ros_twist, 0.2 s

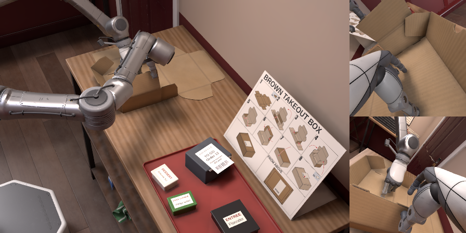R 729 -114 158, 4 19 -98, 22 96 19, 27, tips 14 17 123, 17 75 124, 7 47 80, -11 43 71. L 693 15 17, 1 -1 -100, -11 99 -1, 62, tips 10 3 133, 16 -103 135, 7 -47 73, -11 -44 65. Base. Camera 162 -1462 1333, 32 64 -70, 89 -45 -1

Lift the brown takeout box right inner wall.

right_twist: {linear: {x: 0.198, y: -0.086, z: -0.133}, angular: {x: -0.10, y: 0.04, z: -0.24}}
right_gripper: {position: 0.019}
right_thumb: {thumb_x: 0.003, thumb_y: 0.033, thumb_z: -0.005}
right_index: {index_x: 0.006, index_y: -0.013, index_z: -0.010}
right_middle: {middle_x: 0.000, middle_y: 0.000, middle_z: -0.010}
right_ring: {ring_x: 0.000, ring_y: 0.005, ring_z: -0.005}
left_twist: {linear: {x: 0.002, y: 0.000, z: -0.001}, angular: {x: 0.00, y: 0.00, z: 0.00}}
left_gripper: {position: 0.047}
left_thumb: {thumb_x: 0.000, thumb_y: 0.006, thumb_z: 0.000}
left_index: {index_x: 0.004, index_y: -0.006, index_z: 0.000}
left_middle: {middle_x: 0.000, middle_y: 0.000, middle_z: 0.000}
left_ring: {ring_x: 0.000, ring_y: 0.000, ring_z: 0.000}
cmd_vel: {linear: {x: 0.000, y: 0.000}, angular: {z: 0.00}}
